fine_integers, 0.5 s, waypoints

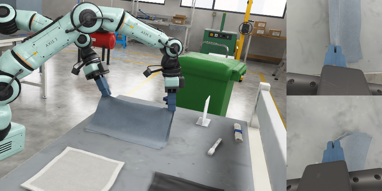R 267 -644 915, 4 -15 -99, -97 -25 0, 2. L 258 -380 920, -11 -55 -83, -99 15 3, 2. Camera -676 -796 1273, 91 26 -32, 31 -95 11
26690,-64364,91535,24010,-18641,1841,240,25766,-38048,91990,17184,-19861,4975,229

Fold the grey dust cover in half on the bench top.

33546,-64051,83024,24014,-18641,1898,347,32548,-37944,83405,17300,-19986,5255,367
